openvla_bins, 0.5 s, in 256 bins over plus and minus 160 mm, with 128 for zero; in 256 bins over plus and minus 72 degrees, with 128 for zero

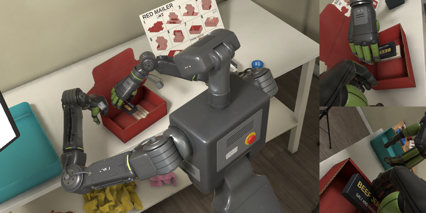R -146 -13 1845, -16 53 83, -75 48 -45, 39, tips 14 19 124, 20 73 126, 3 73 125, -13 69 121, -28 68 109. L -234 42 1755, 9 71 70, -38 67 -64, 34, tips 15 -22 125, 21 -71 125, 4 -71 125, -13 -72 121, -27 -74 109. Base. Camera 1391, -9 -71 -69

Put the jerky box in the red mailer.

124 131 128 128 128 128 66 128 128 128 128 128 128 128 128 128 128 128 128 128 128 128 128 128 128 128 128 128 89 128 128 128 128 128 128 128 128 128 128 128 128 128 128 128 128 128 128
